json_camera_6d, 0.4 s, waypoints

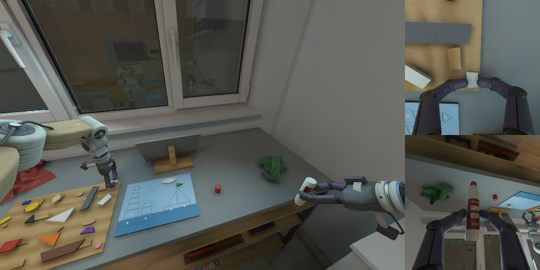R 312 166 401, -34 29 89, -88 24 -42, 19, tips 0 -17 146, 0 18 146. L -426 228 653, 0 85 52, -32 -50 81, 14, tips 0 16 130, 0 -15 131. Base. Head 14 31. Camera 546, 0 -85 -52
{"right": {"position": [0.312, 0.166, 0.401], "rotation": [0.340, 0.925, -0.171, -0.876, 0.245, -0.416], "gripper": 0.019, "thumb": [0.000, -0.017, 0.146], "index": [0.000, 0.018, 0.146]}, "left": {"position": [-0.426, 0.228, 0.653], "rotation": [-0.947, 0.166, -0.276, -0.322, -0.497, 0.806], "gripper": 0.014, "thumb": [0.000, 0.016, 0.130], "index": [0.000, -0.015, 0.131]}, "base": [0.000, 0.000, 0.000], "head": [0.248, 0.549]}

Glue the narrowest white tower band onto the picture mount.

{"right": {"position": [0.312, 0.166, 0.401], "rotation": [0.340, 0.925, -0.170, -0.876, 0.245, -0.416], "gripper": 0.004, "thumb": [0.000, 0.005, 0.136], "index": [0.000, -0.011, 0.132]}, "left": {"position": [-0.426, 0.229, 0.654], "rotation": [-0.947, 0.166, -0.276, -0.322, -0.497, 0.806], "gripper": 0.000, "thumb": [0.000, 0.014, 0.128], "index": [0.000, -0.009, 0.128]}, "base": [0.000, 0.000, 0.000], "head": [0.247, 0.549]}
